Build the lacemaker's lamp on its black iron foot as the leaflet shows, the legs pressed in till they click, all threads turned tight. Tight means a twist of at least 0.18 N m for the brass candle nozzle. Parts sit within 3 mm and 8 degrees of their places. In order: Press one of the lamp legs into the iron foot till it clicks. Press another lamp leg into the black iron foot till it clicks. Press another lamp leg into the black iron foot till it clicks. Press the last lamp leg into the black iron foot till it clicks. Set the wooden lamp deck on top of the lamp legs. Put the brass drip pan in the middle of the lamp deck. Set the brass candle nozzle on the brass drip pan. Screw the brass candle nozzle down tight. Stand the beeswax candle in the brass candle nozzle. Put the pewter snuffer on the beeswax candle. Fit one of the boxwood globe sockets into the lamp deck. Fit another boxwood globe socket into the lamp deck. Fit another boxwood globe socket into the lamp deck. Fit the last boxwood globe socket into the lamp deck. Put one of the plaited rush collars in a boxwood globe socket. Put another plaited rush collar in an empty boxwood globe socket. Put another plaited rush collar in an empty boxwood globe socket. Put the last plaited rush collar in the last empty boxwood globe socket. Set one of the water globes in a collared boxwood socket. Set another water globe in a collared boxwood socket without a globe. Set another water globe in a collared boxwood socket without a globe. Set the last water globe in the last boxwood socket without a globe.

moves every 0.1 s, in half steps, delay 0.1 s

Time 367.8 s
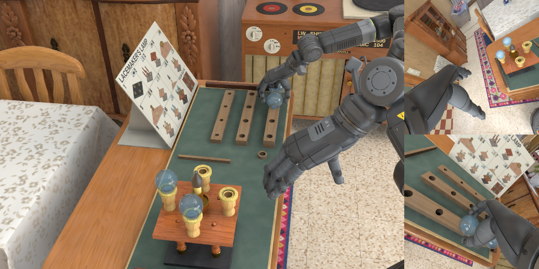C538 R546728587500600500402500521057t515510624i523582625m506582626r490540566l478539559e646661589 L533638391500600500600500505096t515512623i521394624m504394625r487393622l472396602e586631331

Rt500504500i500495500m500494500
Rt500504500i500495500m500494500
Rt500504500i500495500m500494500
Rt500501500i500499500m500499499
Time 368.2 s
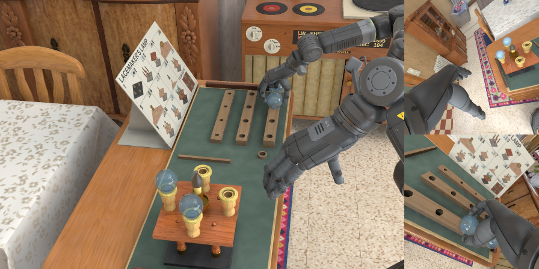C538 R546728587500600500402500521049t515513625i524577626m506576626r490540566l478539559e646661589 L533638391500600500600500505096t515512623i521394624m504394625r487393622l472396602e586631331

R500498497t500505500i500499500m500498499r500500499
Rt500510499i500497499m500496498r500500497l501501498e501508499
Rt501513498i500495499m500494498
Rr500500497l501501497
Ri499493500m500493499r500500497
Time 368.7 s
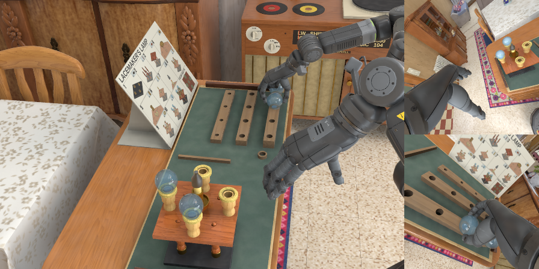C538 R546728587500600500402500521047t515515624i524577625m506577625r490540563l479540557e647663588 L533639391500600500600500505096t515512623i521394624m504394625r487393622l472396602e586631331

Ri499493499m500492499l500500498
R499498499t500511499r500500497l500500498
Rl500500498
hold
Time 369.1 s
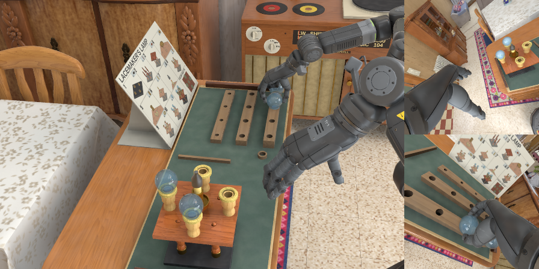C538 R546728587500600500402500521047t515515624i524577625m506576626r490540560l479540555e647662588 L533638391500600500600500505096t515512623i521394624m504394625r487393622l472396602e586631331

Rr500501497l500501498
hold
R500498497
Rt501512499r500501499l500501498
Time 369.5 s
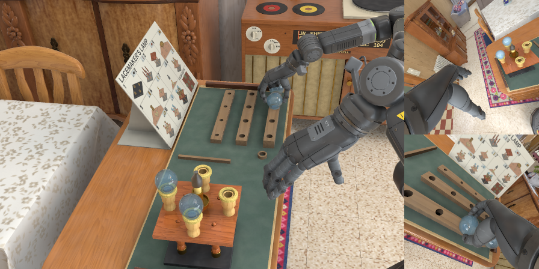C538 R546728587500600500402500521047t515514624i524576625m506576626r490541557l478541552e647662588 L533638391500600500600500505096t515512623i521394624m504394625r487393622l472396602e586631331

hold
hold
R500478497m500493498r499501499
R501456496
R500434492
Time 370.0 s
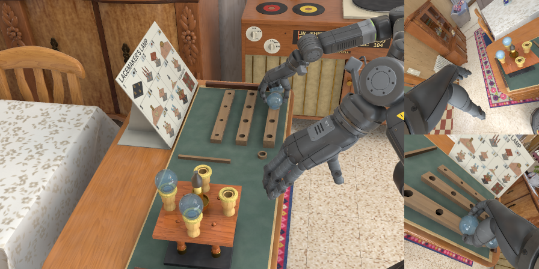C538 R546726587500600500402500521047t515515624i524577625m506576626r490542556l478542551e647662588 L532638391500600500600500505096t515512623i521394624m504394625r487393622l472396602e586631331

R496426482e501500499
R485434448501494499500e483500506
R470448414501486499500e463496514
R463464390500482497500e443492520
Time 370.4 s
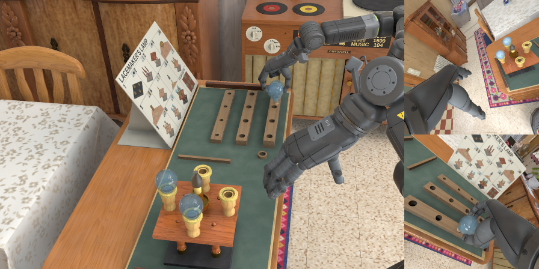C538 R545713581500600500402500519046t515515624i524576625m506575625r490542556l478542551e645662589 L533638391500600500600500505096t515512623i521394624m504394625r487393622l472396602e586631331

R461466387500482500500m501496499r500501500
R461468387500482500500
R462468385500482500500
R462468385499482499500
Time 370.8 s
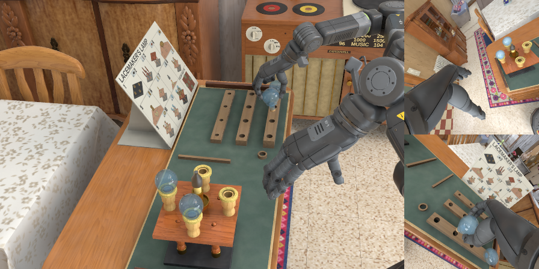C538 R538707559500600501400500507046t515515624i524576625m506575625r490543556l478542551e631658593 L532638391500600500600500505096t515512623i521394624m504394625r487393622l472396602e586631331

R463468387499482499500
R463470384500482500500
R463468384499482501500
R463468384499482501500
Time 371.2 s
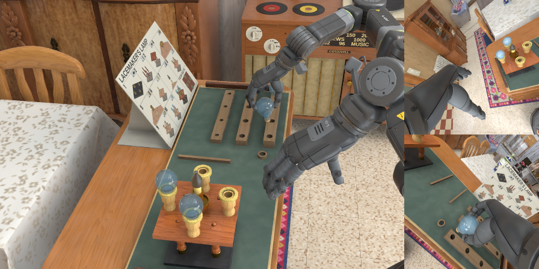C538 R531701537500600501400500495046t515515624i524576625m506575625r490543556l478542551e609653593 L532638391500600500600500505096t515512623i521394624m504394625r487393622l472396602e586631331

R465468388500482500500e381458471
R465468388500482500500
R463466387500482500500
R465468385500484500500
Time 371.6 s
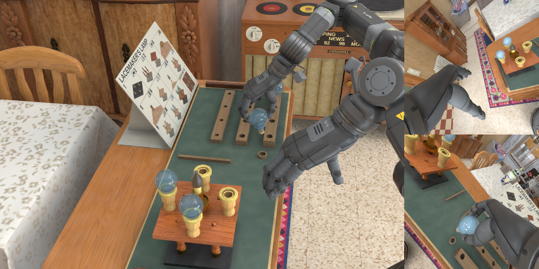C538 R524695515500600501402500483046t515515624i524576625m506575625r490543556l478542551e585645586 L532638391500600500600500505096t515512623i521394624m504394625r487393622l472396602e586631331

R466470387500484500500
R465468388499482501500e405464430
R465468388499482501500e412464423
R465466388499482501500e420462416
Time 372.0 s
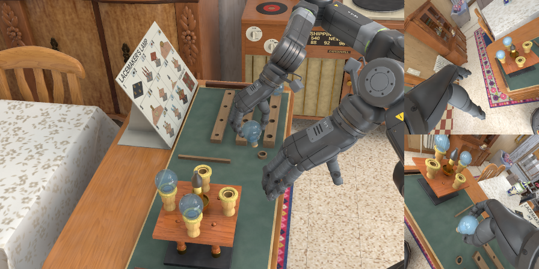C538 R517690493500600501404501471046t515515624i524576625m506575625r490543556l478542551e566637573 L532639391500600500600500505096t515512623i521394624m504394625r487393622l472396602e586631331

R468468388500482500500
R466466390500482500500
R468468388499482501500
R466468390499484501500
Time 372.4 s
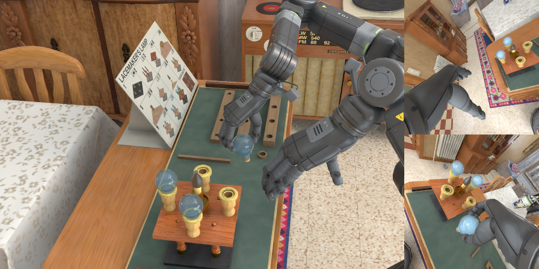C538 R510684471501600501408501460046t515515624i524576625m506575625r490543556l478542551e552632555 L532639390500600500600500505096t515512623i521394624m504394625r487393622l472396602e586631331

R468468391499484501500e455480404
R468470394499482501500
R472476404499482501500
R480496432499488501500
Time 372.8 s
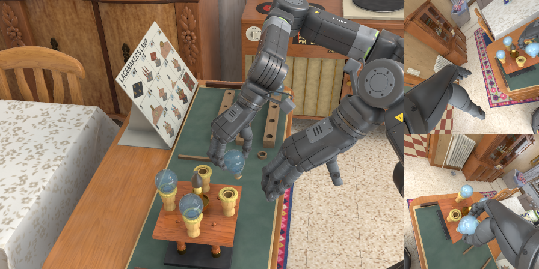C538 R503678449500600501414501449046t515515624i524576625m507575625r490543556l478542551e544630536 L532639390500600500600500505096t515512623i521394624m504394625r487393622l472396602e586631331

R490512465
R499514490
hold
hold
